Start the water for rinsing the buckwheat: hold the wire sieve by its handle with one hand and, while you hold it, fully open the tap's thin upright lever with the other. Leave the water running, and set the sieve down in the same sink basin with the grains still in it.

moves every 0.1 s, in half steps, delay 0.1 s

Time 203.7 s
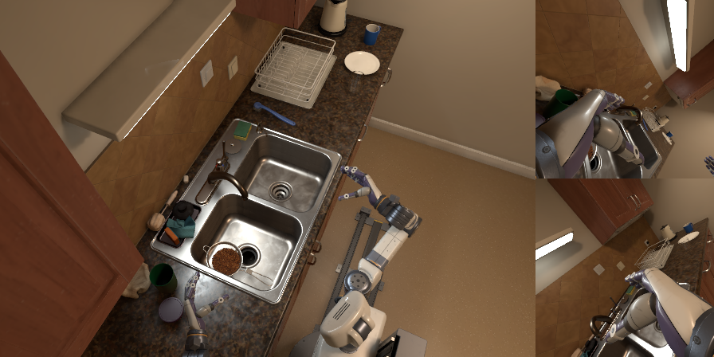C558 R573796431403516518516486598096t515488623i521606624m504606625r487607622l472604602e648863427 L462809341556507582582507443096t515512623i521394624m504394625r487393622l472396602e470859224

hold
Lm500502500
Li498500500m500519499r500511501l500502501
Li496500500m500544485r500542494l502524507
Li495500500m502556462r502564467l506554496
Lm502542456r503552448l507562468
Li498500500m502519468r502523454l504539454
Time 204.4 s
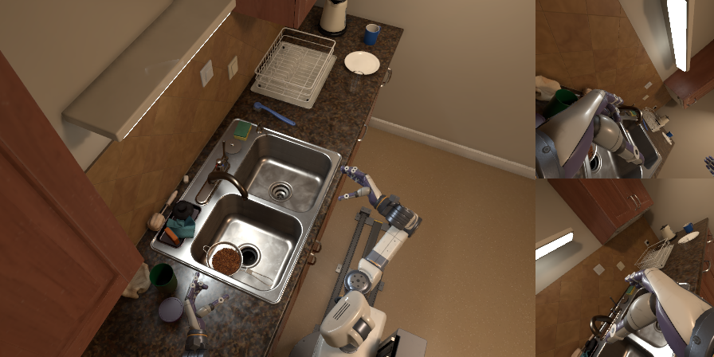C558 R573796431403516518516486598096t515488623i521606624m504606625r487607622l472604602e648863427 L462809341557507582582507443073t515512623i516395624m505452592r489456592l477449599e470859224

Lr501504475l502512462
Lm500501493
Lm500500495r500501497
R500498500 L500498500r500500498l500500498
R500492500e500492500 L500492500e500492500
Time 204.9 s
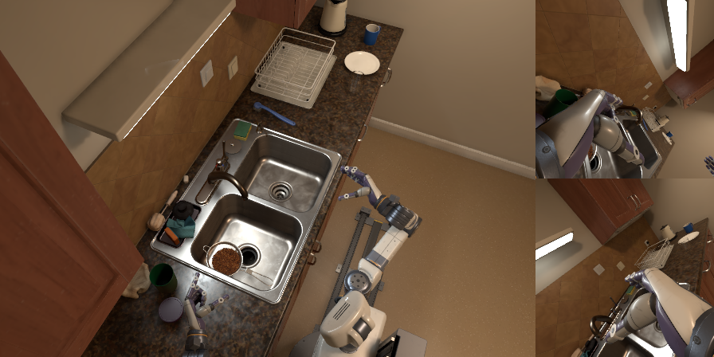C558 R573796431403516518516486598096t515488623i521606624m504606625r487607622l472604602e648863427 L462809341557507582582507443072t515512623i516395624m506456575r490460567l479461561e470859224

R500484500e500486500 L500484500e500484500
R500478500e498478501 L500478500e500476500
R500470500e498470501 L500470500e500470500
R500462500e502462499 L500462500e500464500
R500454500e503454497 L500454500e498456501
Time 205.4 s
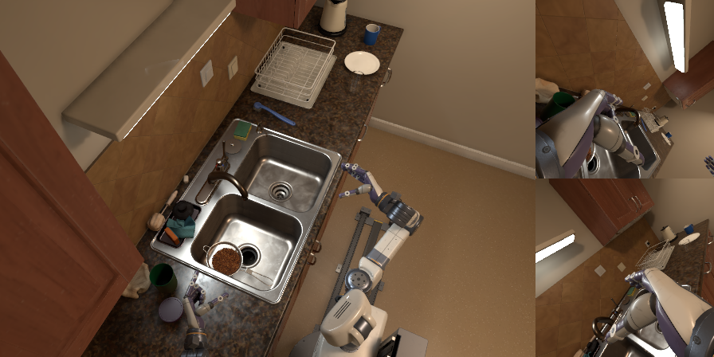C558 R573790432403517518516486598096t515488623i521606624m504606625r487607622l472604602e649857426 L462802341557507582582507443072t515512623i516395624m506456574r490460566l478461560e470852224

R502448499e503448497 L500450500e499452503
R500446500e505446496 L500446500e499450503
R500446500e503446497 L500446500e501450502
R500454500e500454500 L500452500e500454500
R500456500e498456501 L500454500e500454500
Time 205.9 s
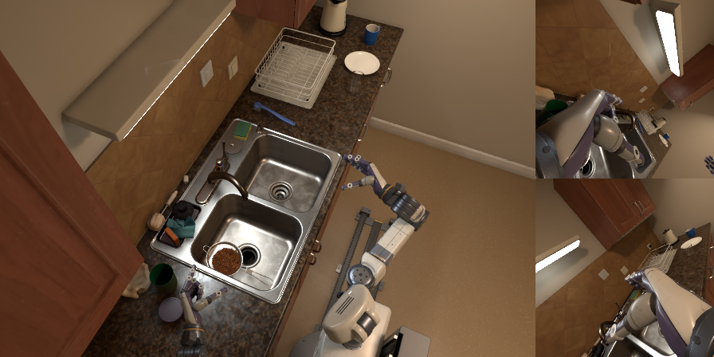C558 R573777431403517518516486598096t515488623i521606624m504606625r487607622l472604602e649844426 L462789341557507582582507443072t515512623i516395624m506456574r490460566l478461560e470840225

R500456500e500456500 L500456500e500456500
R500458500e500456500 L500458500e501456497
R500454500e500454500 L500454500e500454500
R500454500e498454501 L500454500e500454500
R500456500e500456500 L500456500e500456500
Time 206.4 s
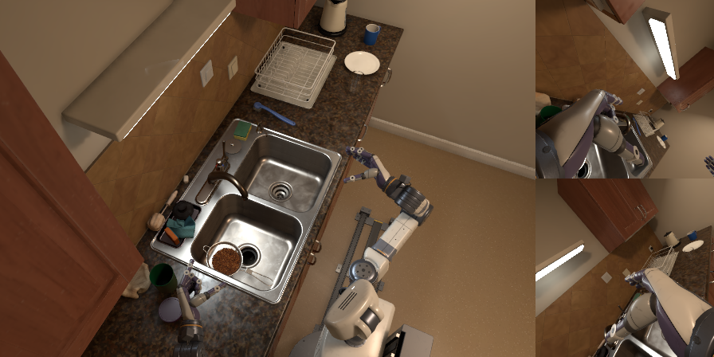C558 R573766431403516518516486598096t515488623i521606624m504606625r487607622l472604602e649833426 L462778342557507582582507443072t515512623i516395624m506456574r490460566l478461560e470829225

R500456500e500456500 L500456500e500456500
R500454500e500454500 L499456498e500456500
R500456500e498456501 L500456500e500456500
R500458500e500458500 L500458500e500458500
R500458500e500458500 L500456500e500456500
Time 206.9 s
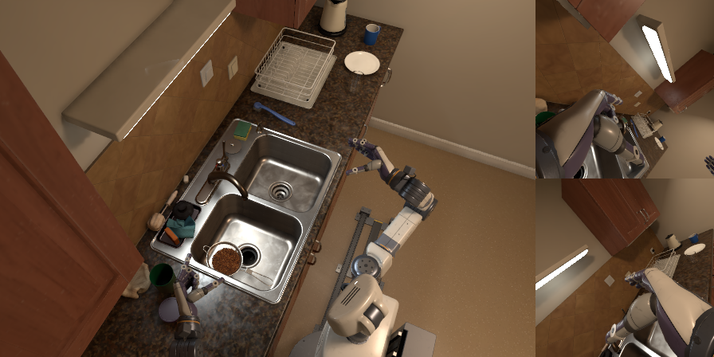C558 R573755431403516518516486598096t515488623i521606624m504606625r487607622l472604602e649822426 L462767341557507582582507443072t515512623i516395624m506456574r490460566l478461560e470818225

R500458500e500458500 L500458500e500456500
R500458500e498458501 L500458500e500458500
R500458500e500458500 L500458500e500458500
R500458500e498458501 L500458500e500456500
R500458500e500458500 L500458500e500458500
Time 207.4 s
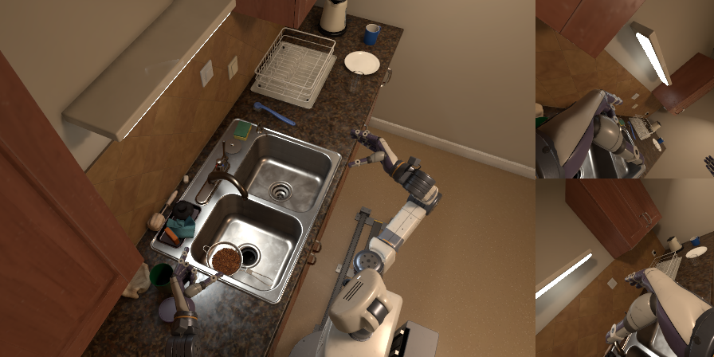C558 R573744431403517518516486598096t515488623i521606624m504606625r487607622l472604602e649811426 L462756342557507582582507443072t515512623i516395624m506456574r490460566l478461560e470807225

R500458500e500458500 L500458500e500460500
R500458500e500458500 L500458500e500458500
R500460500e499460503 L500460500e499458498
R500456500e500456500 L500456500e500456500
R500456500e500456500 L500456500e500456500
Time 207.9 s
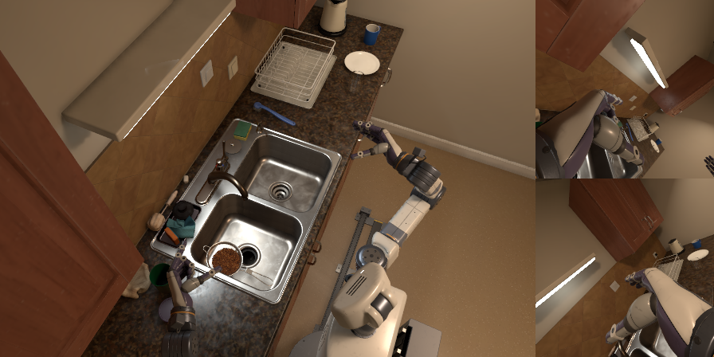C558 R573735431403516518516486598096t515488623i521606624m504606625r487607622l472604602e649803426 L462747341557507582582507443072t515512623i516395624m506456574r490460566l478461560e470799225

R500456500e500456500 L500456500e500456500
R500454500e500454500 L500454500e500454500
R500452500e500452500 L500452500e500452500
R500454500e500454500 L500454500e500454500
R500456500e498456501 L500456500e500456500
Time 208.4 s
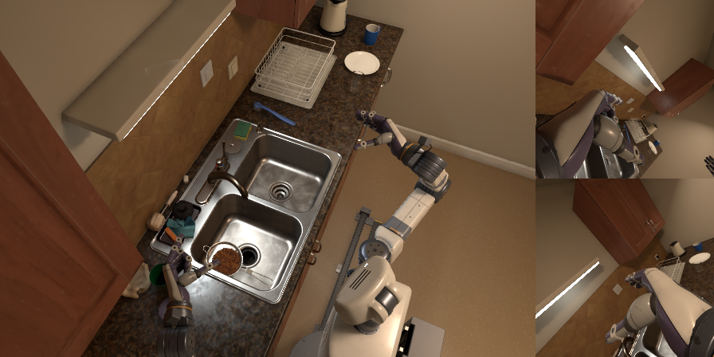C558 R573722431403516518516486598096t515488623i521606624m504606625r487607622l472604602e649789426 L462734342557507582582507443072t515512623i516395624m506456574r490460566l478461560e470785225

R500458500e500458500 L500458500e500458500
R500456500e500456500 L500456500e500456500
R500458500e498458501 L500458500e499456498
R500462500e496462506 L500462500e501458497
R500466500e493466509 L500466500e502460495
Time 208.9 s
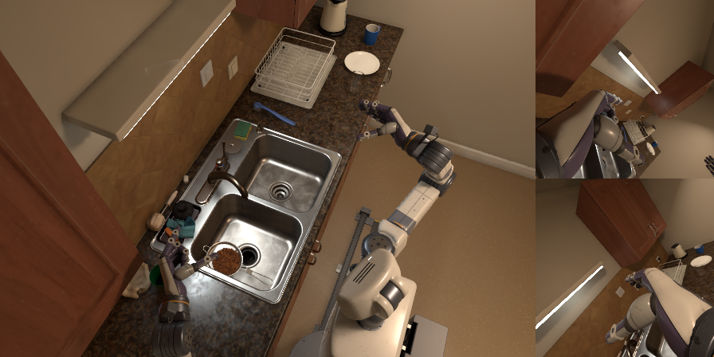C558 R573712431403516518516486598096t515488623i521606624m504606625r487607622l472604602e649779426 L462724341557507582582507443072t515512623i516395624m506456574r490460566l478461560e470775225

R500474500e494474507 L500474500e501470497
R500482500e497482503 L500484500e499482498
L500492500e500492500
hold
hold
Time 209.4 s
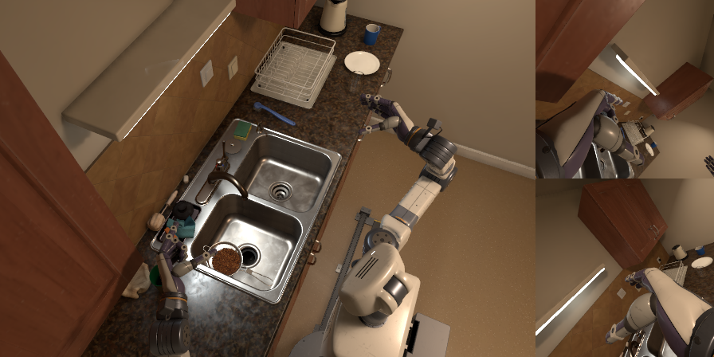C558 R573708431403517518516486598096t515488623i521606624m504606625r487607622l472604602e649775427 L462720341556507582582507443072t515512623i516395624m506456574r490460566l478461560e470770224

hold
hold
hold
B500497500
B500491500
R501500502 B500481500
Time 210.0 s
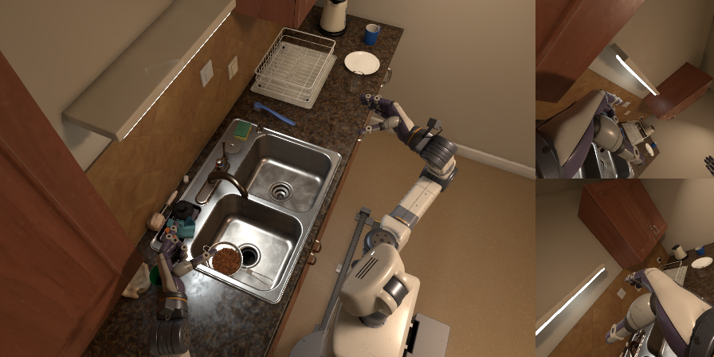C558 R573708432403517518516486598096t515488623i521606624m504606625r487607622l472604602e649775428 L462720342557507582582507443072t515512623i516395624m506456574r490460566l478461560e471770225

B500471500
B500461500
B500452500
B500445500
B500440499
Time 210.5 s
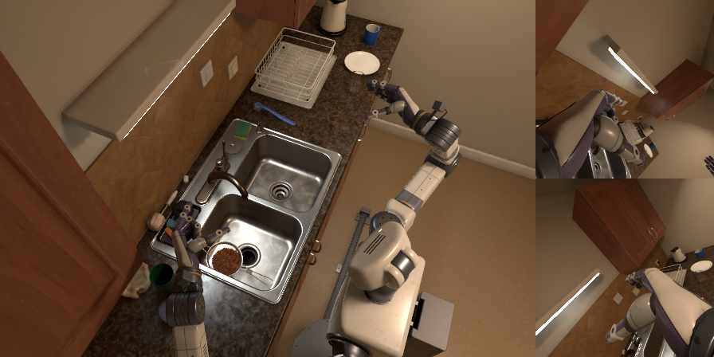C558 R582708452403516518516486598096t515488623i521606624m504606625r487607622l472604602e658775447 L471720362557507582582507443072t515512623i516395624m506456574r490460566l478461560e480770244

B500435499
R501500502 B500432500
B501430500
B501429500
B500429499
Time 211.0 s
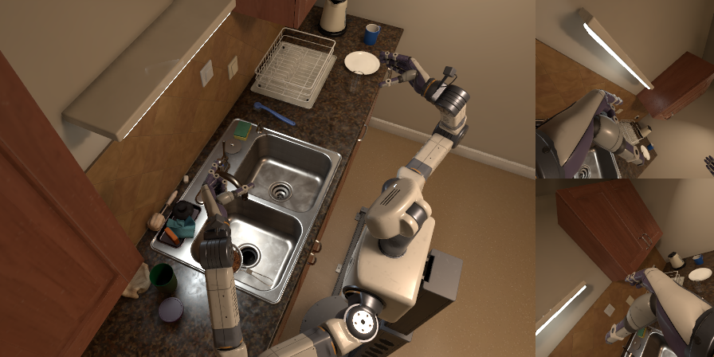C558 R597708485403516518516486598096t515488623i521606624m504606625r487607622l472604602e673775480 L486720395557507582582507443072t515512623i516395624m506456574r490460566l478461560e494770278

B500431500
B500436500
B500440500
B500446499
B500452500
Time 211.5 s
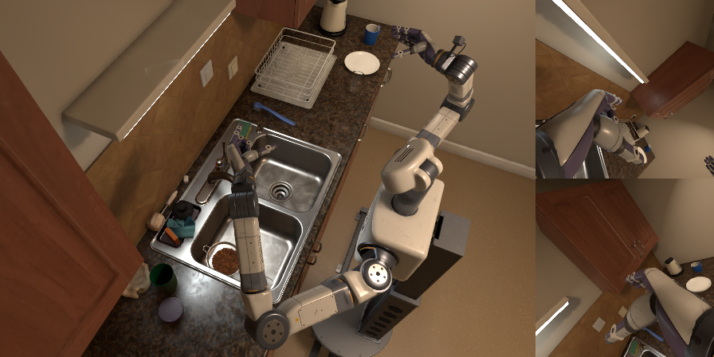C558 R611708515403516518516486598096t515488623i521606624m504606625r487607622l472604602e687775510 L500720426557507582582507443072t515512623i516395624m506456574r490460566l478461560e508770308

B500461500
B501470500
B501480500
B500489500
hold
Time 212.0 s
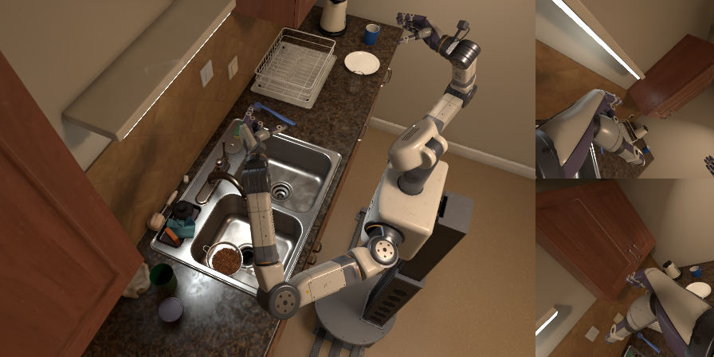C558 R617708529403516518516486598096t515488623i521606624m504606625r487607622l472604602e692775523 L505720440557507582582507443072t515512623i516395624m506456574r490460566l478461560e513770321

hold
hold
hold
hold
hold
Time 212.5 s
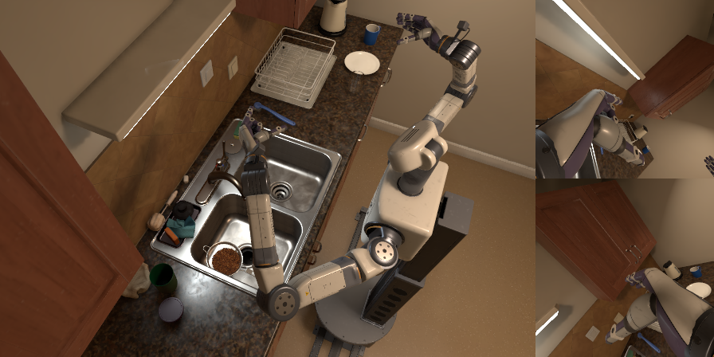C558 R616708528403516518516486598096t515488623i521606624m504606625r487607622l472604602e692775523 L505720438557507582582507443072t515512623i516395624m506456574r490460566l478461560e513770321

hold
hold
hold
hold
R497502503t500501500i500499500m500499500r500499500l500499500 L500504500t500499500i500501500
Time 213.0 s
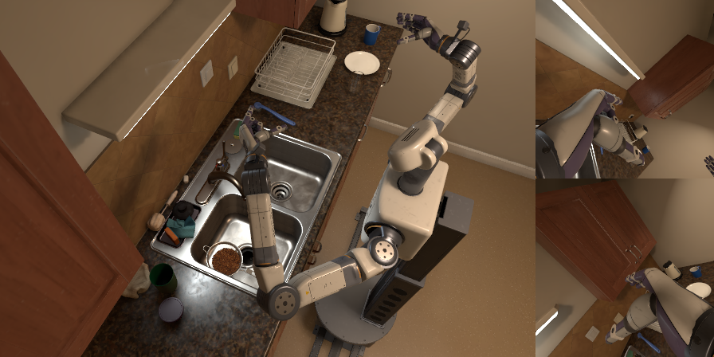C558 R616708528403516518516486598096t515488623i521606624m504606625r487607622l472604602e693775523 L505720438557507582582507443072t515512623i516395624m506456574r490460566l478461560e513770321

R484510518496500500500t500512501i500488501m500488500r500488500l500491505 L498520496496494500500t500488501i499511501
R464518533490502498500t500511501i500487501l500492504 L497540488492488497500
R443530551488502497500t500513501i500487501m500488500r500489500 L493562479488480497500t500487500i500515496
R428538561485504496500t500506500i500495500m500495500l501496502 L493580473483474496500t500489494i500514489
R420544567483504496500t500505500i500497500m500495500r500495500l500497501 L492590471481470495500t500487486i501515483
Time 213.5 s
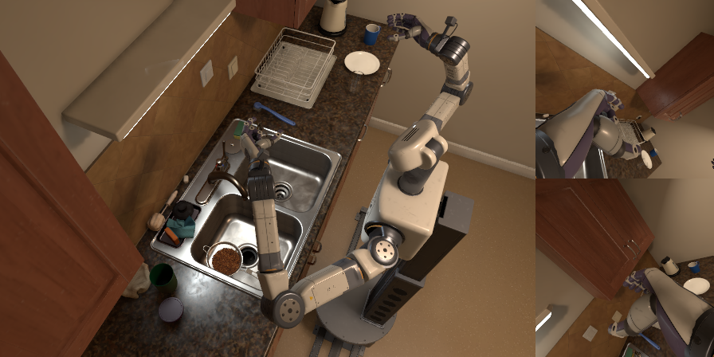C558 R606713537404520518517493598074t515502624i521590626m504593625r488593622l473594608e687775527 L504732435546512588588501453046t515496623i515414621m506456574r490460566l478461560e518771312

R419546570481504495500t500504500m500499500 L493592473480470493500t500488484i501511487
R421550565482504495500t500511500i500495500m500497500 L493592473480472493500t501490488i501503493
R417556560484506494500t499500500i500499500m500499500 L494594472481472495500i501502498
R416560553486506493500t500498500i500501500l500499500 L493594473481470495500t500495498i500503499m500500499r500500499l501500499e525508467
R416564547485506491500 L492592471481470495500t500499499i500501500m501500500r500499500l501500500e522508475
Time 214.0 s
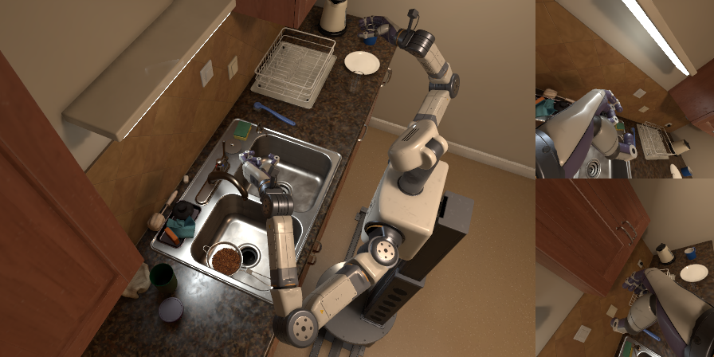C558 R586726552405527518520507598067t515507624i521588626m504590625r488590622l472591608e677776534 L502755428524526594597491478026t516482607i517424607m506456574r490460566l478461560e526773302

R416568543487506490500l500499501 L491592473480470493500m501500500e516508478
R414572537488504492500l500499501 L492594475480472493500m500500501r500500501
R413574531490504491500 L492594475480470493500
R416576523491504489500l500501500e431534521 L494594472480470493500
R420576517493506488500e433530516 L494592472481470495500
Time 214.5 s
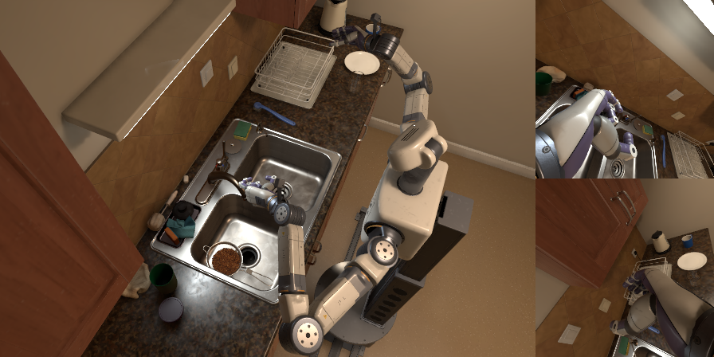C558 R565745561409537518525515596070t515505624i521589626m504590625r488590622l472590609e655786543 L499779421502540591598484505026t516482606i516424608m506456575r490460566l479461560e528776298

R420578513493504490500 L493592475481472495500
R420582506493504490500 L492592475481472495500
R420586502495504489500 L492594475480470493500
R422586496497504488500 L492592477480470493500e477510523
R424588491497502488500 L492594477478470494500
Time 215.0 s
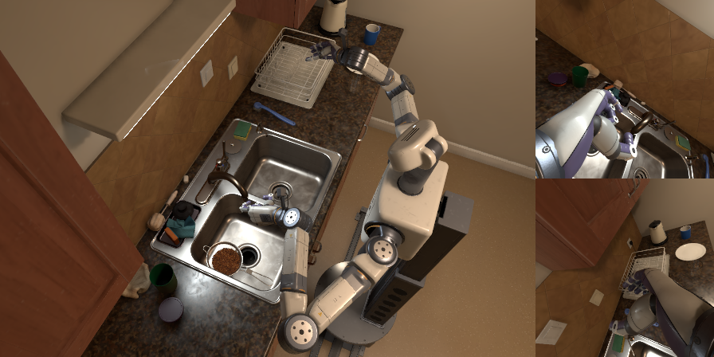C558 R545766562414547519530516594070t515505624i521589626m504590625r488590622l472591609e640794545 L496803414482555582593482532026t516482606i516424608m506456575r490460566l479461560e525780302

R427586483500502489500 L492592477478470494500
R430588478500500489500 L492594475480470493500
R431588471502500488500e449532492 L492592475481470495500
R434588468502500490500 L490594476481470495500e470524546
R437588460502498490500 L490594478481470495500
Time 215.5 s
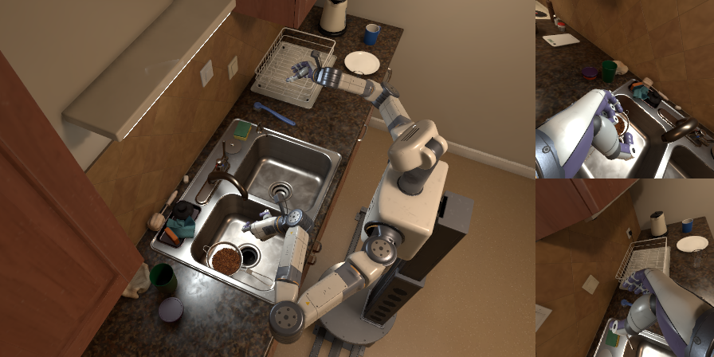C558 R528788556418554520531513594070t515505624i521589626m504590625r488590622l472591609e626802543 L493827408466569564580486558026t516482606i516424608m506456575r490460566l479461560e518786311

R439590454503498492500 L490594478480470493500
R442586451505496491500 L492592477480472493500
R444584446505496491500 L492594477480472493500e479536553
R448582440506494493500 L490596478479472492500e482540549
R448582435508494494500 L491598480478474490500e489554546
